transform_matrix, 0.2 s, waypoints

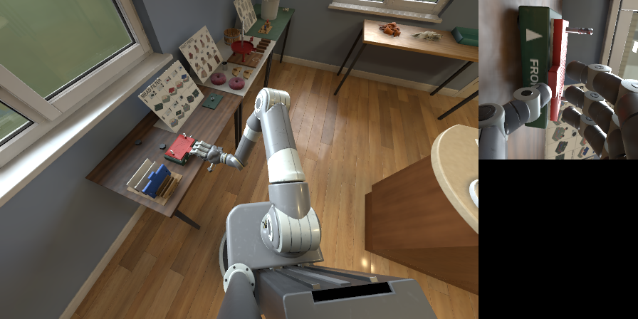R 560 357 809, 43 89 -14, 6 13 99, 14, tips 0 -20 176, 30 17 178, 0 17 178, -30 17 177. Base. Camera 7 150 1605, 51 -5 -86, -9 -100 0
matrix: -0.902 0.061 0.427 0.560 0.431 0.127 0.893 0.357 0.001 0.990 -0.141 0.809; gripper: 0.014; thumb: 0.000 -0.020 0.176; index: 0.030 0.017 0.178; middle: 0.000 0.017 0.178; ring: -0.030 0.017 0.177
base: 0.000 0.000 0.000

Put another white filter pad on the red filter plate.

matrix: -0.902 0.062 0.427 0.560 0.431 0.127 0.893 0.356 0.001 0.990 -0.141 0.814; gripper: 0.015; thumb: 0.000 -0.021 0.176; index: 0.030 0.018 0.178; middle: 0.000 0.018 0.178; ring: -0.030 0.019 0.177
